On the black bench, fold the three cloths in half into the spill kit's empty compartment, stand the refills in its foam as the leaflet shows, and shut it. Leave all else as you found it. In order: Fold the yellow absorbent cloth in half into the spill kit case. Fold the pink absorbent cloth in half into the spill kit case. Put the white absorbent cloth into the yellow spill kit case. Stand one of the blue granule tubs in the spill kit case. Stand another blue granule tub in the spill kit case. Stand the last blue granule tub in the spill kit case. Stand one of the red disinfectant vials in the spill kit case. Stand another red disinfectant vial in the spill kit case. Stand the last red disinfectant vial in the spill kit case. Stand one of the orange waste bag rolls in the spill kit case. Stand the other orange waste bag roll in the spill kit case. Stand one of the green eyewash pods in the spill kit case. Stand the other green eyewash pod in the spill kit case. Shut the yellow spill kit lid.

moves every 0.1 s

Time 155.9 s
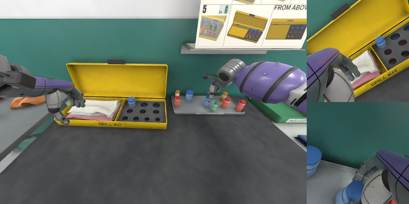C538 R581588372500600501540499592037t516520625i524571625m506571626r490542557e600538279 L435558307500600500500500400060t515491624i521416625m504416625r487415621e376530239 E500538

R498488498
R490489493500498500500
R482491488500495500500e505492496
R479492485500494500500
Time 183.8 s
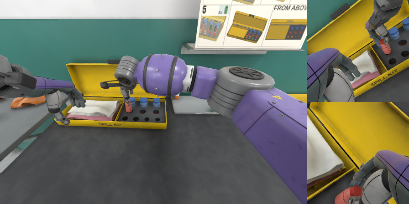C538 R466582352500600503464497593017t515529624i524560625m507563625r490543556e545534298 L435559307500600500500500400060t515491624i521416625m504416625r487415621e376530239 E500538

hold
R500501500
hold
R500500500
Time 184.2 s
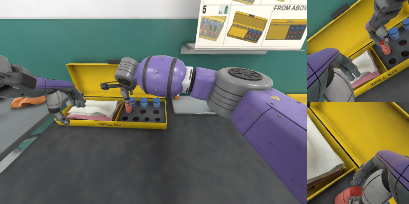C538 R465582352500600503464497593017t515529624i524560625m507563625r490543556e545534298 L435559307500600500500500400060t515491624i521416625m504416625r487415621e376530239 E500538

R499500500501500499500
R499500500502500498500
R500501500503500497500
R500501500503500496500
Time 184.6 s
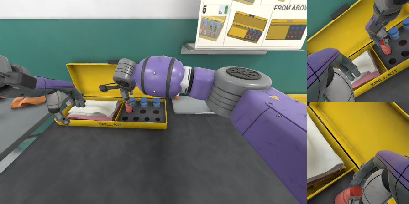C538 R465582352503600507464495593017t515529624i524560625m507563625r490543556e544534298 L435559307500600500500500400060t515491624i521416625m504416625r487415621e376530239 E500538

R499500500502500497500
hold
Rt502510498
hold
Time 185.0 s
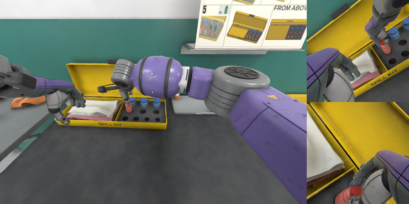C538 R465582352505600508464495593017t515529624i524560625m507563625r490543556e543533298 L435559307500600500500500400060t515491624i521416625m504416625r487415621e376530239 E500538

hold
R500500500500500499500
R501501500
R500502500
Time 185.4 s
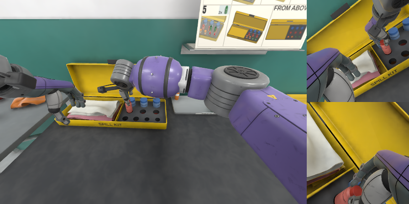C538 R466583352506600508464495593017t516529624i524560625m507563625r490543556e542533298 L435559307500600500500500400060t515491624i521416625m504416625r487415621e376530239 E500538

R500503500
R500504499
R500504499
R500505500
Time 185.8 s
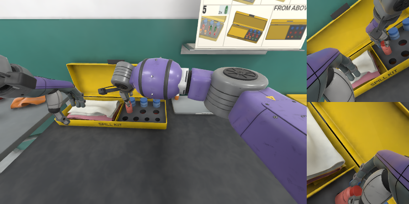C538 R465584352506600508464495593017t516529624i524560625m507563625r490543556e542534298 L435559307500600500500500400060t515491624i521416625m504416625r487415621e376530239 E500538

R500506500
R500507500
R500508500
R500507500
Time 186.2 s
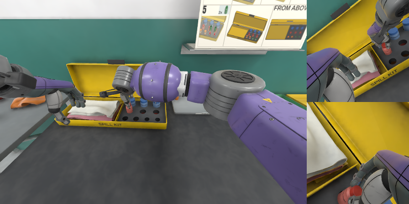C538 R465588352506600508464495593017t516529624i524560625m507563625r490543556e542536298 L435559307500600500500500400060t515491624i521416625m504416625r487415621e376530239 E500538

R500506500
R500504500
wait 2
Rt501505499i499497499m500498499
Rt501500500i500499500m500499500
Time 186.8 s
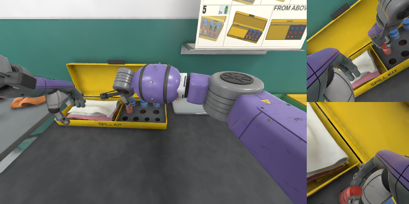C538 R465589352506600508464495593018t516529624i524560625m507563625r490543556e542536298 L435559307500600500500500400060t515491624i521416625m504416625r487415621e376530239 E500538

Rt500499500i500501500m500501500
Rt500498500i500502500m500502500
Rt500498500i500502500m500503500
Rt500497500i500503500m500503500
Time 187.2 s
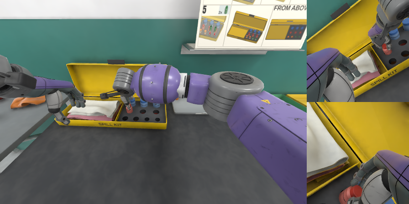C538 R465589352506600508464495593022t516527625i524563625m507565625r490543556e542536298 L435559307500600500500500400060t515491624i521416625m504416625r487415621e376530239 E500538

Rt500497500i500506500m500504500r500498504
Rt499498500r500499505
Ri499504500m500502500r500499505
Rr500499505
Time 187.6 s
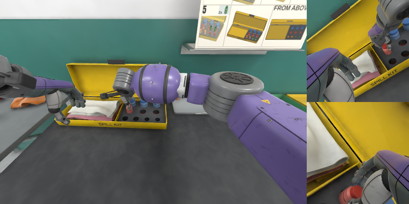C538 R465589352506600508464495593030t515524625i524569625m507569625r490542562e542536298 L435559307500600500500500400060t515491624i521416625m504416625r487415621e376530239 E500538

Rr500499504
R501500499r500499503
R501497499r500499502
R500490499
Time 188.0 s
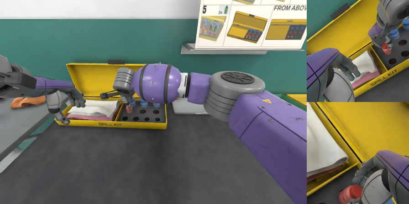C538 R466588352506600508464495593030t515524625i524569625m507569625r490540566e543536298 L435559307500600500500500400060t515491624i521416625m504416625r487415621e376530239 E500538

R500485500
R500483500
R500487500
hold
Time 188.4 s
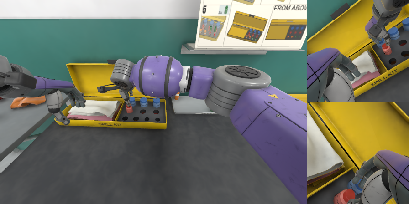C538 R466582352506600508464495593030t515524625i524569625m507569625r490540566e543533298 L435559307500600500500500400060t515491624i521416625m504416625r487415621e376530239 E500538

hold
hold
R515498499499503501500t500496500i500504500m500504500
R531497498498505502500
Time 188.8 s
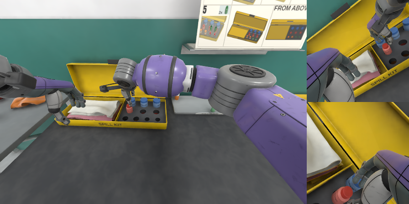C538 R470581351505600507466495594034t515522625i524571625m507571625r490540566e545532298 L435559307500600500500500400060t515491624i521416625m504416625r487415621e376530239 E500538

R539496498497506503500
R538497498497506504500
R538496498497506503500
R538497498497507502500
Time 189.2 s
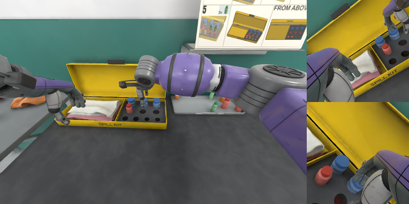C538 R484580351501600503474497596038t515520625i524573625m507573625r490540566e561532297 L435559307500600500500500400060t515491624i521416625m504416625r487415621e376530239 E500538

R543498499498507502500
R548500501499508501500
R551500503499508500500
R551500503499508499500
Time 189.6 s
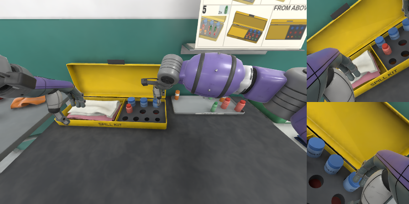C538 R507580351499600501486499599038t515520625i524573625m507573625r490540566e576532293 L435559307500600500500500400060t515491624i521416625m504416625r487415621e376530239 E500538

R551500503500508499500
R550500503500508500500
R550500503500508500500
R551500503500509500500
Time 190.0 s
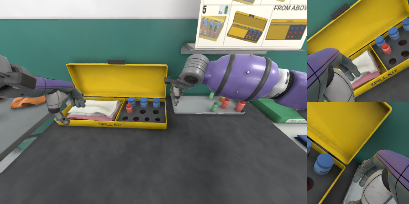C538 R529580353500600502499498600038t515520625i524573625m507573625r490540566e590533286 L435559307500600500500500400060t515491624i521416625m504416625r487415621e376530239 E500538

R551500503499509500500
R550500502499508499500
R551500503500508499500
R551500503500508500500
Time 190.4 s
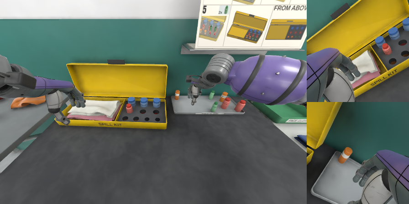C538 R550580354500600501511499599038t515520625i524573625m507573625r490540566e601533277 L435559307500600500500500400060t515491624i521416625m504416625r487415621e376530239 E500538

R551500503500508500500
R551500503500508500500
R551500503500508499500e515498482
R550500503500508499500e512497485
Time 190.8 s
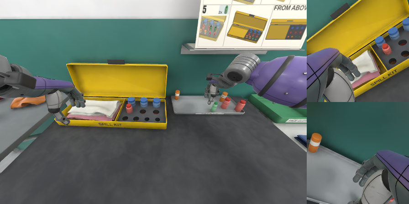C538 R569580355500600501521499598038t515520625i524573625m507573625r490540566e609533269 L435559307500600500500500400060t515491624i521416625m504416625r487415621e376530239 E500538

R542501506500507500500
R533503510500505500500
R529504512500503500500
R528504512500503500500
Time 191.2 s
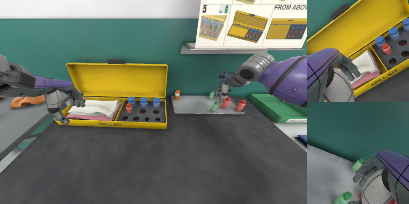C538 R587580360500600501529499596038t515520625i524573625m507573625r490540566e611533267 L435558307500600500500500400060t515491624i521416625m504416625r487415621e376530239 E500538

R528503512501504500500
R528503513501504499500
R529503513500504499500
R527504512500503500500
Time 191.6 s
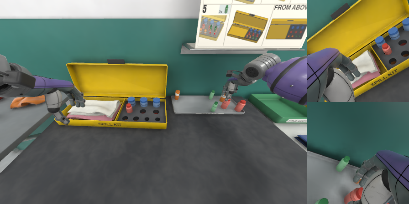C538 R598582364501600501534499594038t515520625i524573625m507573625r490540566e610534268 L435558307500600500500500400060t515491624i521416625m504416625r487415621e376530239 E500538

R522507509
R516510507
R509510504
R503510502
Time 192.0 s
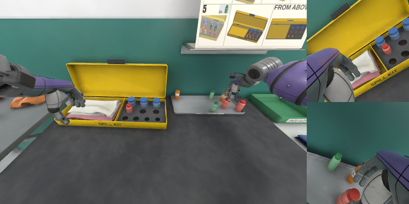C538 R605586368500600501535499594038t515520625i524573625m507573625r490540566e608536270 L435558307500600500500500400060t515491624i521416625m504416625r487415621e376530239 E500538

R500509500
R500508500
hold
hold
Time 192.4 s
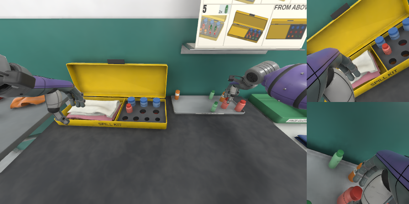C538 R605588368500600501535499594038t515520625i524573625m507573625r490540566e608537270 L435558307500600500500500400060t515491624i521416625m504416625r487415621e376530239 E500538

hold
Rt500507500i500495500m500495500
hold
Rt500506500i500495500m500495500
Rt500505500i500495500m500495500
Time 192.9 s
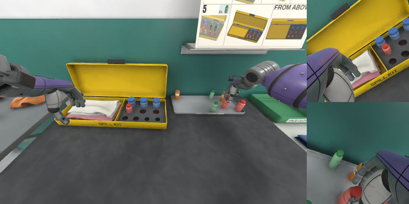C538 R605588368500600501535499594026t515527625i524568625m507567625r490540566e608537270 L435558307500600500500500400060t515491624i521416625m504416625r487415621e376530239 E500538

Rt500505500i500495500m500495500
Rt500505500i500494500m500495500
Rt500500499i500494500m499500500
R500501500i500494500
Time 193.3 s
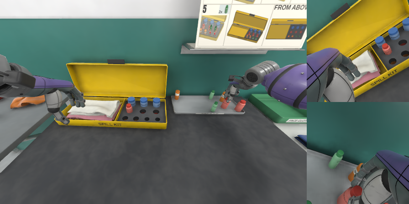C538 R605588368500600501535499594020t515528625i524561626m506565626r490540566e608537270 L435558307500600500500500400060t515491624i521416625m504416625r487415621e376530239 E500538

Rt500505499i500499499m500498499
Rt501510498i499499499m500496499r500500499
Rt501509498m500497499r500500497
Ri500497499
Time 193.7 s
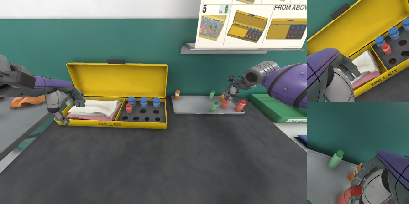C538 R605588368500600501535499594018t515530624i523562626m506565626r490540564e608537270 L435558307500600500500500400060t515491624i521416625m504416625r487415621e376530239 E500538

Rt501508499i500496499m500495499r500500497
Rm500494498r500500497
Rt501508498r500500497
Rt501509498r500500497
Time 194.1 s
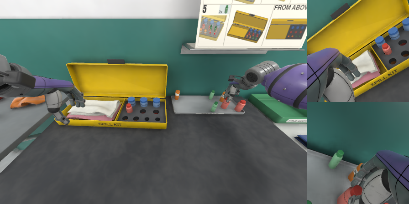C538 R605588368500600501535499594018t515530625i524561626m506564625r490540560e608537270 L435558307500600500500500400060t515491624i521416625m504416625r487415621e376530239 E500538

Ri499496499r500501498
Rt501510497r500501498
Rm500494498r500501498
R500498500r500501498
R500493499
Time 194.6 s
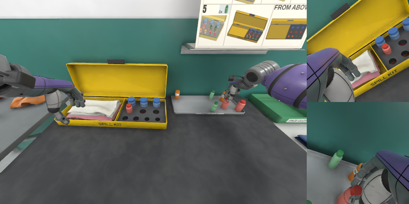C538 R605588368501600501535499594017t515531624i524561626m506564625r490542557e608537270 L435558307500600500500500400060t515491624i521416625m504416625r487415621e376530239 E500538

R500489499t501508498m500495498r500501499
R500487500
R498488495
R495489487
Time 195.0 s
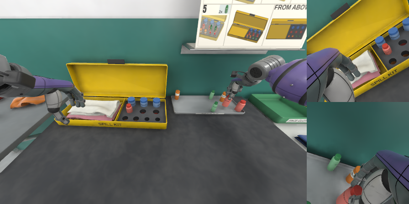C538 R604583367500600501535499594017t516531624i524561626m506564625r490542556e609535269 L435558307500600500500500400060t515491624i521416625m504416625r487415621e376530239 E500538

R493491480
R492491478
R491491478
R491491479t500510498i499495498m500494498e510493483
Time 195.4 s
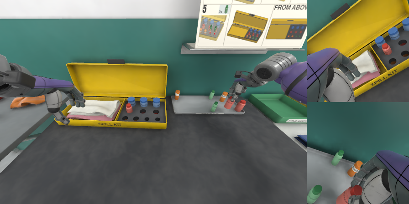C538 R601579358501600502535498594017t516531624i524561626m506564625r490542556e614534262 L435558307500600500500500400060t515491624i521416625m504416625r487415621e376530239 E500538

R484492480499498500500
R472493484499494500500t501511497
R463494486499492500500r500501500
R460494487500491500500
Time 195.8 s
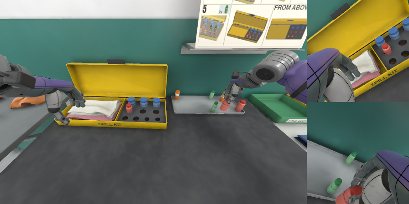C538 R591576350501600501529499596017t515531625i524561625m507564626r490543556e616532258 L435558307500600500500500400060t515491624i521416625m504416625r487415621e376530239 E500538

R468495490500493500500
R485498495
R496500499499499501500
Rm499493497
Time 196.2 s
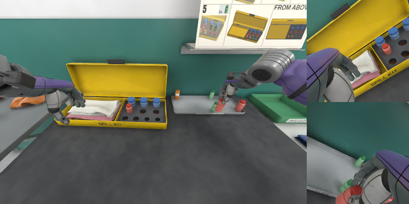C538 R582575347500600501522499597017t515531625i524561625m507564626r490543556e616532259 L435558307500600500500500400060t515491624i521416625m504416625r487415621e376530239 E500538

hold
R488499500500498500500
R467499500501495499500
R452500500501492499500
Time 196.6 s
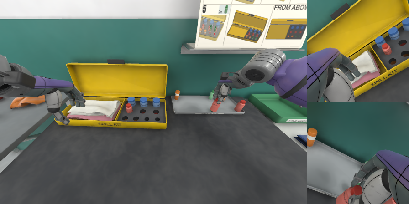C538 R573575347501600502518498598017t516531625i524561625m506564625r490543556e615532261 L435558307500600500500500400060t515491624i521416625m504416625r487415621e376530239 E500538

R446500500501491499500
R446499500501492499500e482496525
R446499500501492499500e480493525
R446499500501491499500
